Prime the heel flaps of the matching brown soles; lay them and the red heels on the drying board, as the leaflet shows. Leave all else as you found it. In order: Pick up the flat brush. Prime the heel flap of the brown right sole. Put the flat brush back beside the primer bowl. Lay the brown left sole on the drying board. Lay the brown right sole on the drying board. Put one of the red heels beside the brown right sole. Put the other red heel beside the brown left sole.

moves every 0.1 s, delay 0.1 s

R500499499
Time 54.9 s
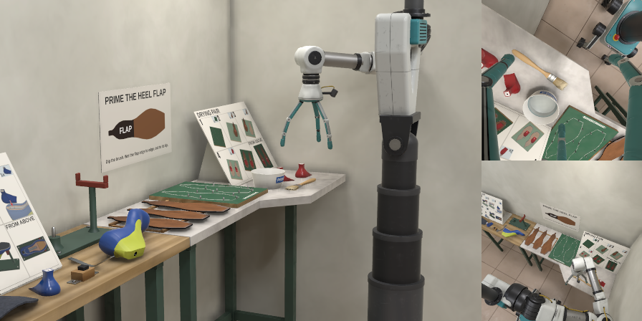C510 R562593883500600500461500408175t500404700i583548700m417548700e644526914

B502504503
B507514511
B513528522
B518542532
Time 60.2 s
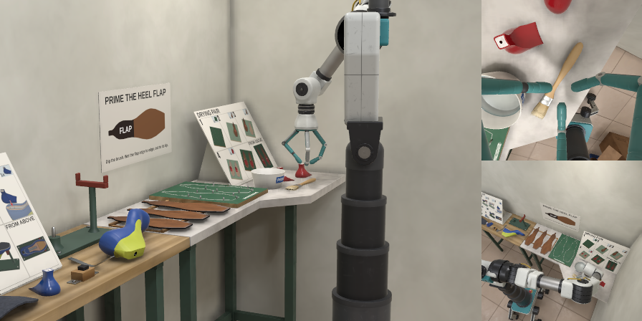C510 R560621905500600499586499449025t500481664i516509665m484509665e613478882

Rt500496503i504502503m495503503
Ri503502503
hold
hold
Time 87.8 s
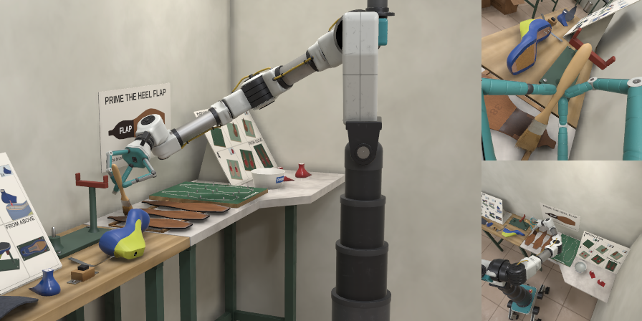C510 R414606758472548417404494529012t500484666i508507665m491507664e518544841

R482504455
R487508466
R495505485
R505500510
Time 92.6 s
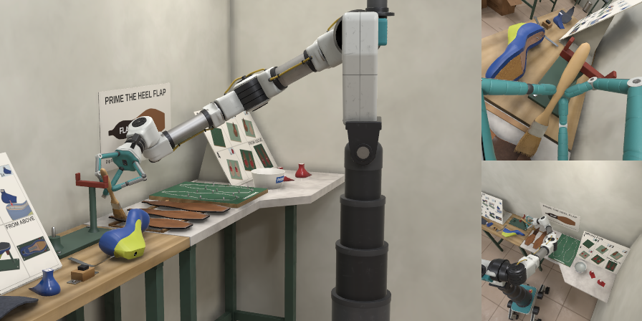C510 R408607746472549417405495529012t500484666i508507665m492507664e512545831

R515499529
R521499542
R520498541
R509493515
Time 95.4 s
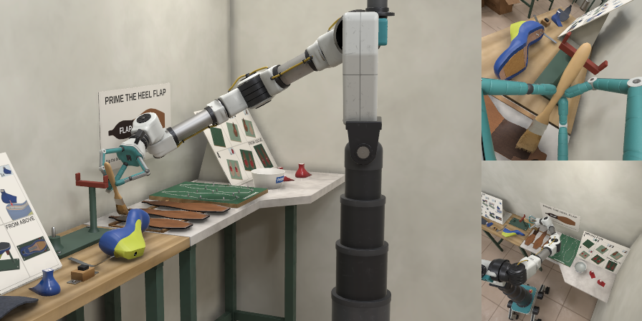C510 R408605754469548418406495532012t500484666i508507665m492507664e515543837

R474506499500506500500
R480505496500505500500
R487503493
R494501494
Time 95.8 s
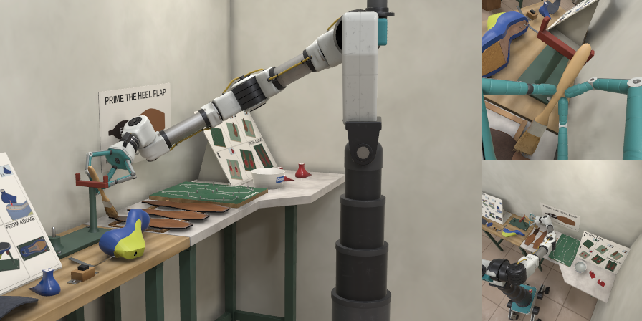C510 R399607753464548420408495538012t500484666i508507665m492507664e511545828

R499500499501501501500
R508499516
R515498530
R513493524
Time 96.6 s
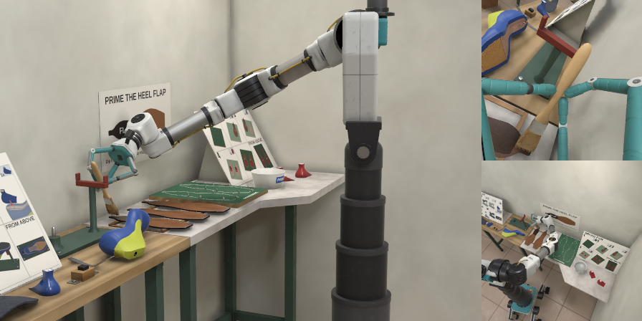C510 R400605757463548421408494540012t500484666i508507665m492507664e512543832

R497505489500500500500
R508501514
R515498530
R513493526
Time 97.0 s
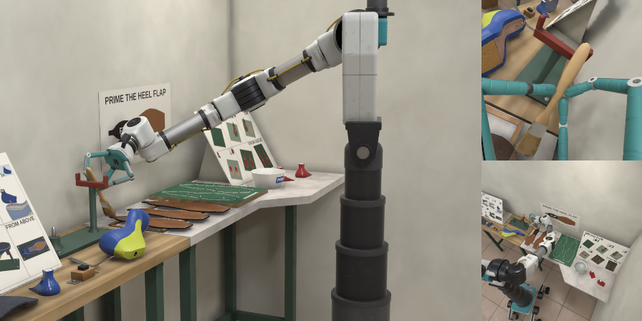C510 R399607754463548421408495539012t500484666i508507665m492507664e510545827

R504488505
R494494483
R489503471
R492508476
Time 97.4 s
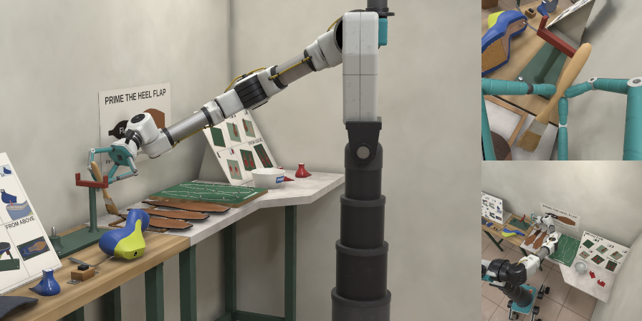C510 R400605757463548421408495539012t500484666i508507665m492507664e512544832

R496505486
hold
hold
hold
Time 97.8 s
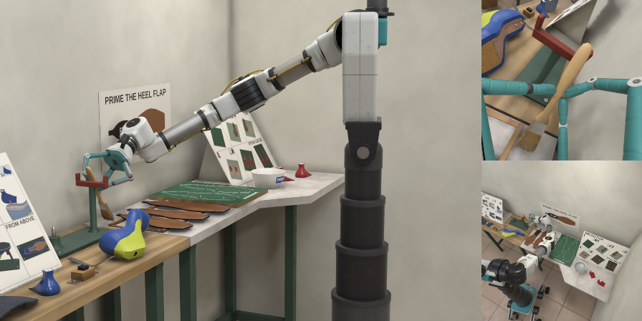C510 R398607752463548421408495539012t500484666i508507665m492507664e510545825

hold
R503496500501500500500
R506492501502501499500
R512486503503502499500
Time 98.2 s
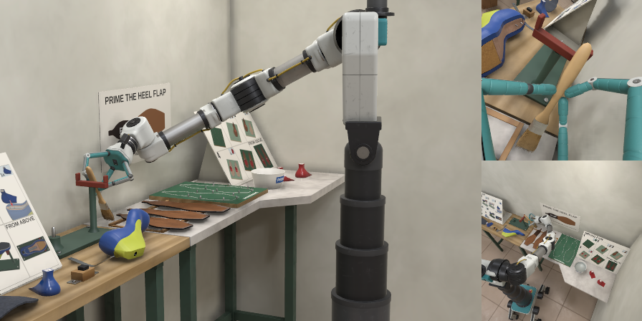C510 R398607752463549421408494539012t500484666i508507665m492507664e510545826

R518482505504502499500e507475538
R527482508505503498500e507460547
R531484511506503498500e506450546
R530490511505503497500e506456536
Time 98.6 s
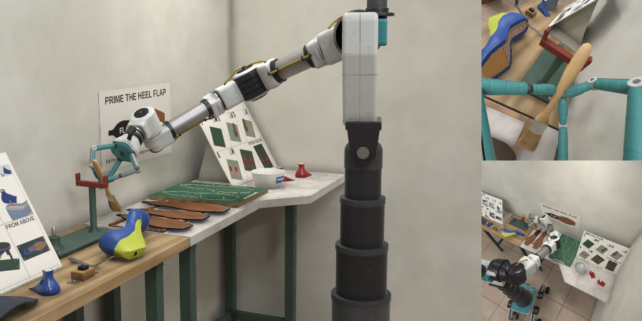C510 R404602755461553424409494542012t500484666i508507665m492507664e512537838

R524494509504502498500e505468524
R514497504e503483512
Re501493504
R502498499501500499500
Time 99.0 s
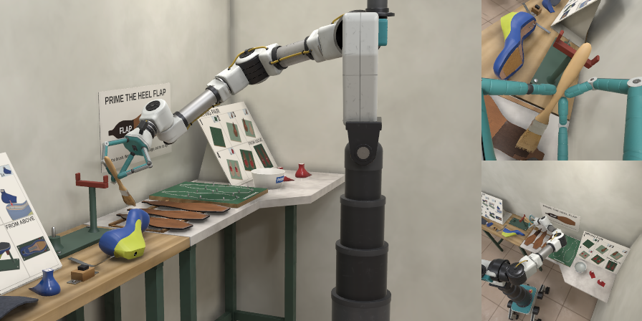C510 R411601758460557428410494544012t500484666i508507665m492507664e514525848

R501498499
hold
hold
R498503500501503500500
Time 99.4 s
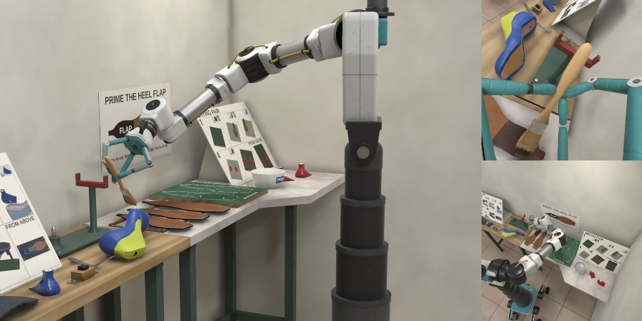C510 R411601758461558428410494544012t500484666i508507665m492507664e514523848

R495508502502506499500
R493515504503510498500
R491518505504512498500
R493518502503510499500
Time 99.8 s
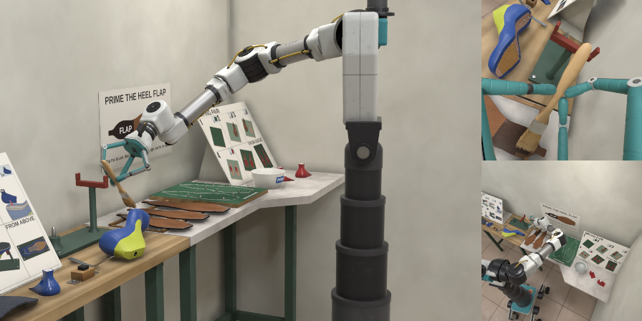C510 R409604759457560432414495550012t500484666i508507665m492507664e513523848

R494515498e495504492
R495512494
R494509490
R494506489
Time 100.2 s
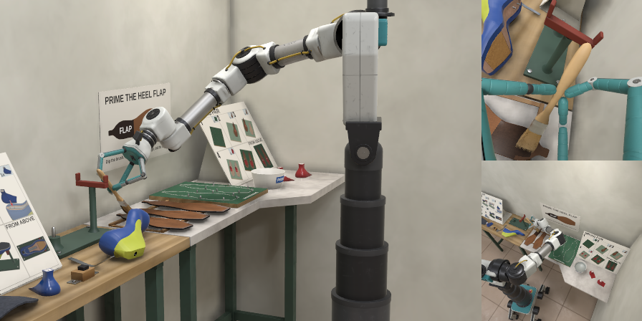C510 R406610759453561437417494556012t500484666i508507665m492507664e511523845

R495505491
Re494500492
hold
R500499499
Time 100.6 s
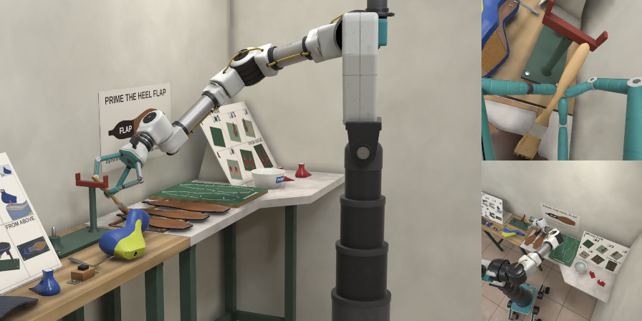C510 R404612757453561437417494556012t500484666i508507665m492507664e510525842

hold
hold
R512498515
R520497527501500500500e514489525
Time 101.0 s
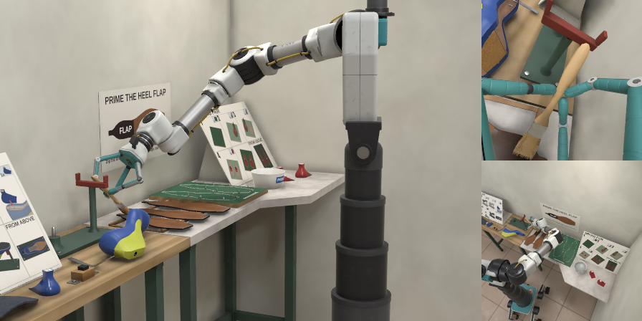C510 R404612757453561437417494556012t500484666i508507665m492507664e509524841

R516491523
R503487502
R490494482
R485505475e482503474
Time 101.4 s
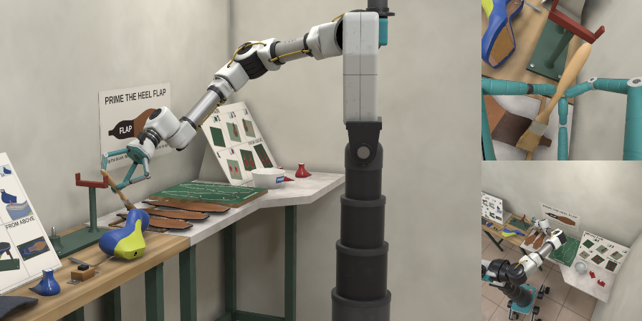C510 R409610763452561437418494556012t500484666i508507665m492507664e512520847

R489509480e486506478
R496505492e495504491
R510500513e509501513
R520497528e518499527
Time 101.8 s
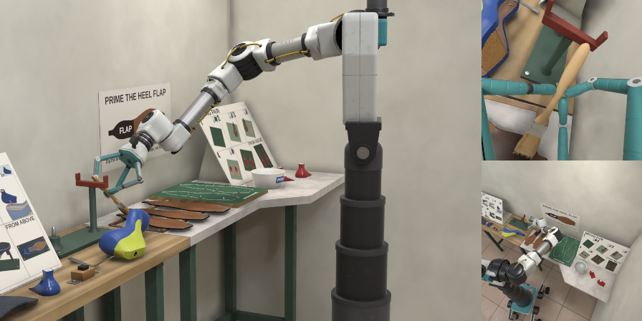C510 R404612757453562437417494556012t500484666i508507665m492507664e508520841

R515492521
R503488502
R489494482
R485505475
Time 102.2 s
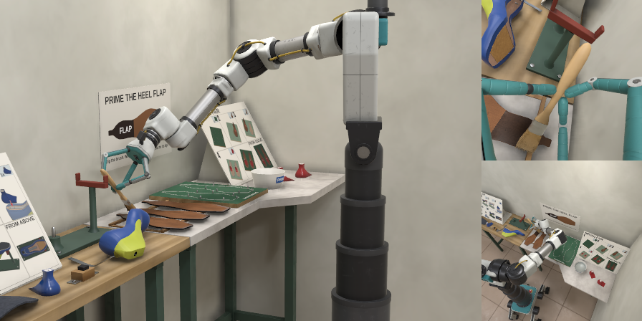C510 R408609763452561437418494556012t500484666i508507665m492507664e512519847

R489508480
R497505491
R510500513
R520498527
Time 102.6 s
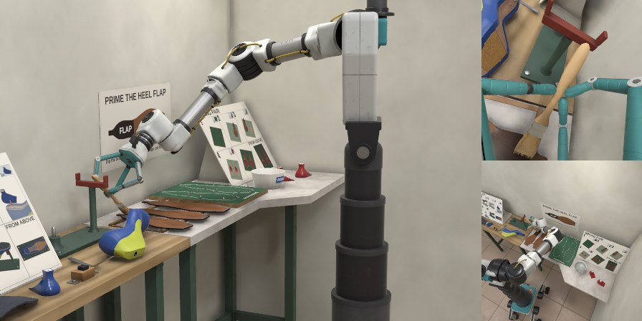C510 R404612757453562437417494556012t500484666i508507665m492507664e508520841

R515492521
R503487501
R489493482
R485505475
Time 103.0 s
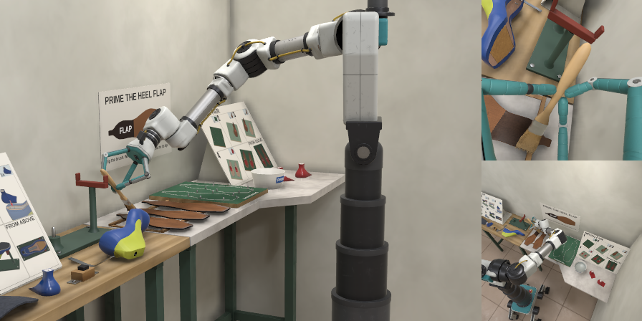C510 R408609763452561437418494556012t500484666i508507665m492507664e512519847

R489509480
R497505492
R510500513
R519497526
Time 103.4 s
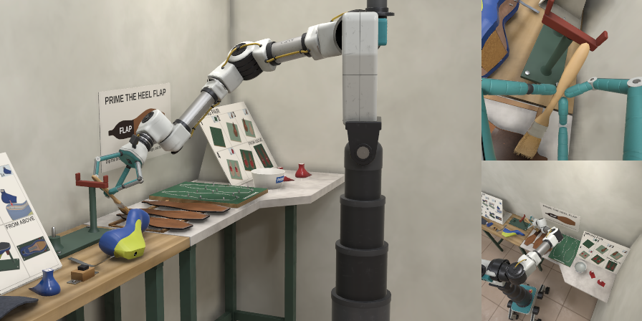C510 R404612757453562437417494556012t500484666i508507665m492507664e508520841

R509492515
R492487493500499500500
R480490481500497500500
R478498485500495499500
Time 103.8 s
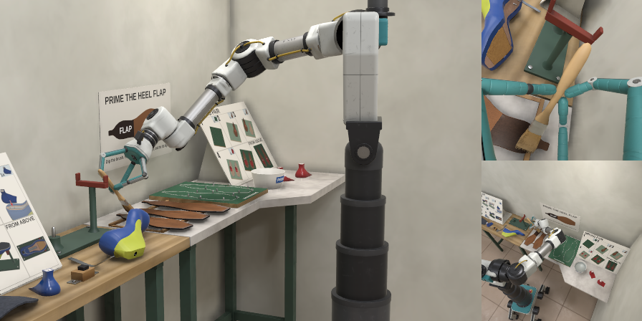C510 R406609761453562437417494556012t500484666i508507665m492507664e510518845

R481504494500495500500
R484506497500496500500
R488506495
R490503493
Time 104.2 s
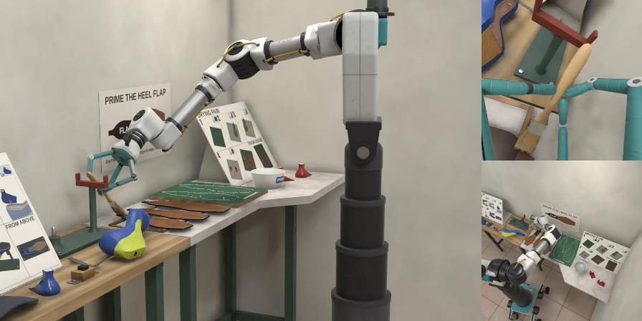C510 R399611758457562434414494551012t500484666i508507665m492507664e505519836

R495501494
hold
hold
R501499499
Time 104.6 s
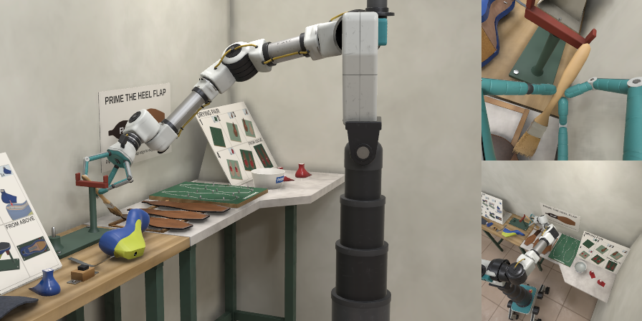C510 R397611757457562434414494551012t500484666i508507665m492507664e503521832

R501499499500499500500
hold
hold
hold
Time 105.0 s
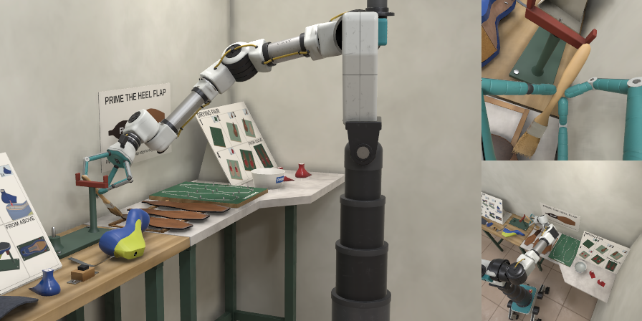C510 R397611757457562434414494550012t500484666i508507665m492507664e503521832

R512499515
R520498528500500501500
R517492524
R505487504
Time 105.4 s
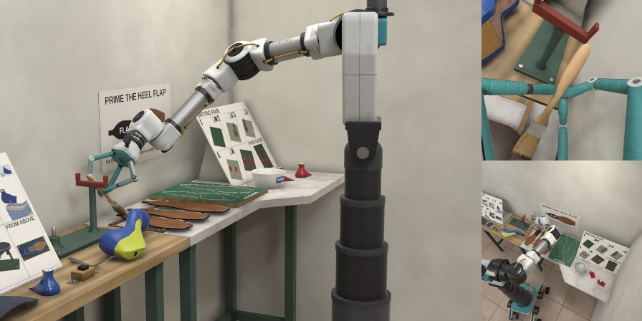C510 R401612762457562434414494550012t500484666i508507665m492507664e505520836

R491494483
R484505474
R487508477
R495504490
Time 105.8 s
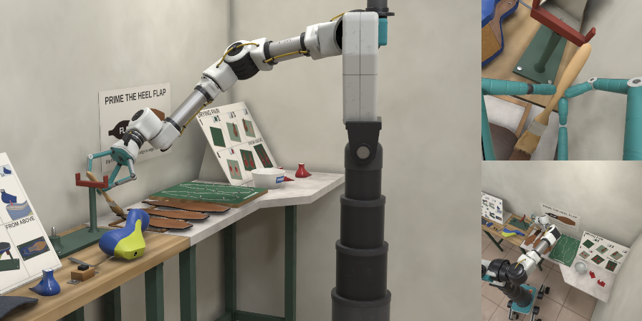C510 R398611758457561434414494550012t500484666i508507665m492507664e504519835

R510500512
R520498528
R516492523
R504487504
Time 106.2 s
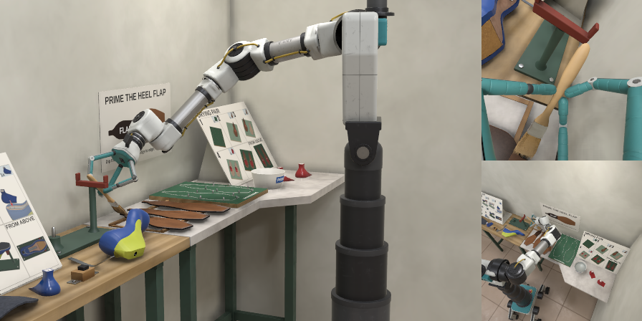C510 R401611762457562434414494550012t500484666i508507665m492507664e505520837

R491494483
R485505474
R488508477
R495505490
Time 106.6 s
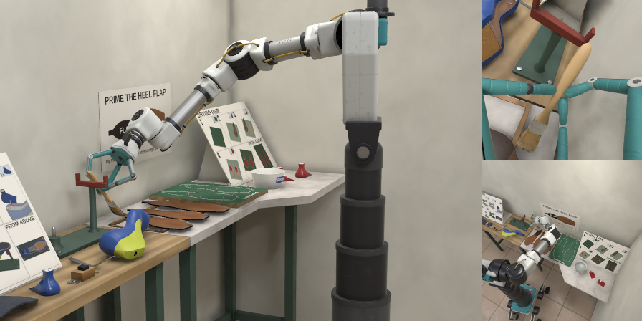C510 R398611758457561434414494550012t500484666i508507665m492507664e504519835

R510500512
R520498528
R516491523
R504487504
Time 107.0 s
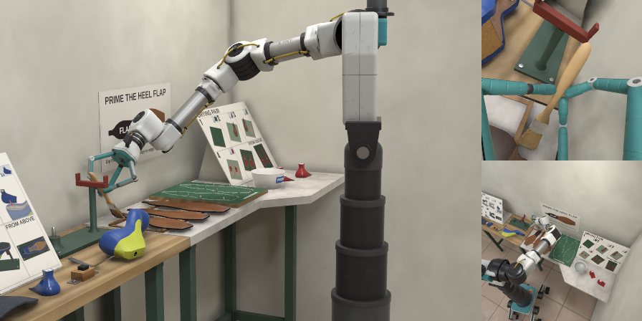C510 R400612761457562434414494550012t500484666i508507665m492507665e505520837

R491494483
R485505473
R488508477
R495505490
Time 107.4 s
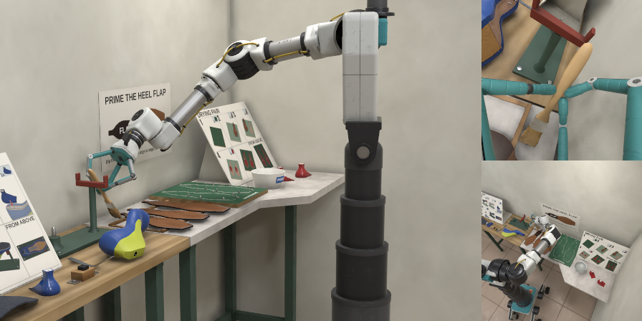C510 R398611758457561434414494550012t500484666i508507665m492507665e504519835

R509500513
R520498528
R516491523
R505487503
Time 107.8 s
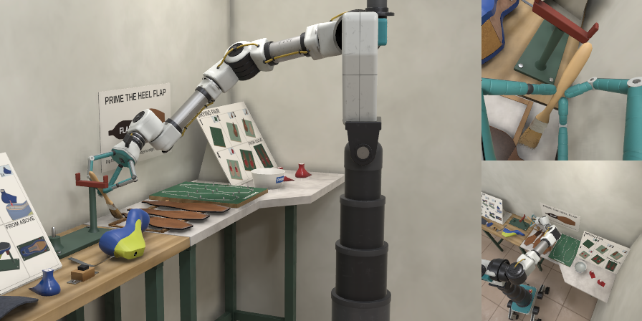C510 R401611762457562434414494550012t500484666i508507665m492508664e505520836

R491494483
R484505474
R487509478
R495505490
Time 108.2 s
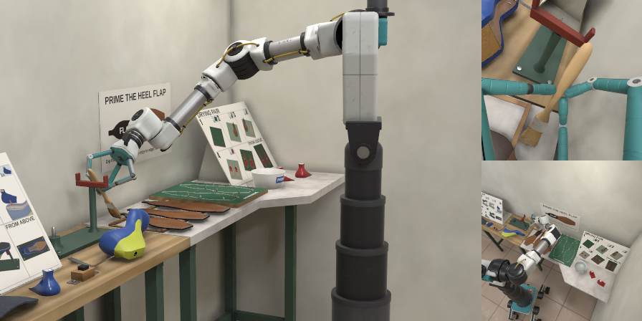C510 R398611758457561434414494550012t500484666i508507664m492507665e504519835

R510500512
R520497528
R516491523
R505487503
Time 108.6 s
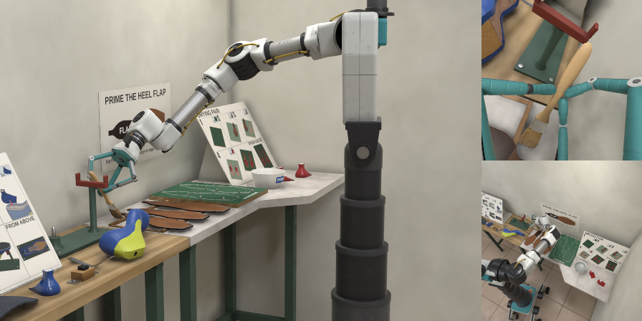C510 R401611762457562434414494550012t500484666i508507665m492507664e505520836

R491494482
R485505473
R488509478
hold
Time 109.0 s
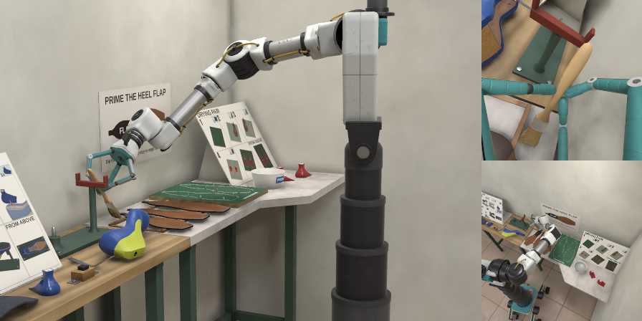C510 R398611758457561434414494550012t500484666i508507664m492507665e504519835

R499500497
hold
hold
hold
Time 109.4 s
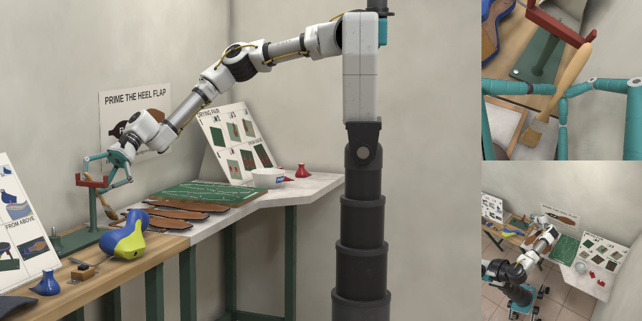C510 R397611757457561434414494550012t500484666i508507665m492507664e503521832

hold
R502496500
R504492501501499500500
R509485504501498500500
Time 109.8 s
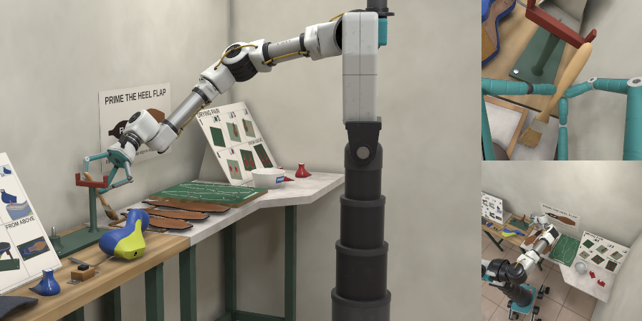C510 R397611757457561434414494550012t500484666i508507665m492507665e503521832

R515479507501497500500e507486519
R522476512500496500500e512483527
R527477516500495501500e514482530
R526481515e512483526
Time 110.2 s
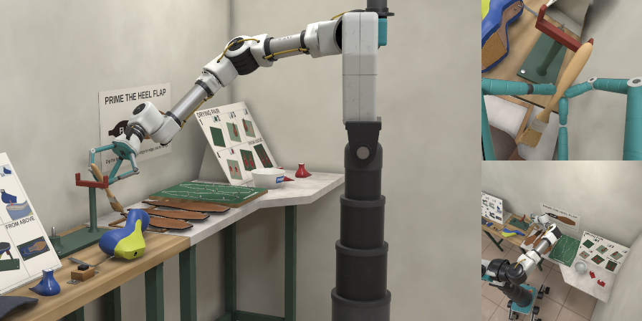C510 R402605760459562433412493547012t500484666i508507665m492507665e505516838

R521486511500497500500e510487519
R512492505500498500500e506495510
R506496501
hold
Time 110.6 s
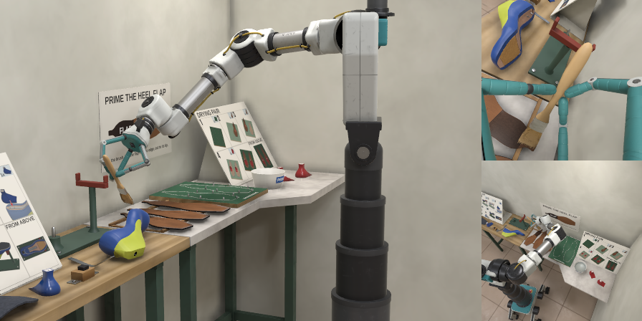C510 R409601764461562432411492545012t500484666i508507665m492507664e509510846

R501498499
hold
hold
hold
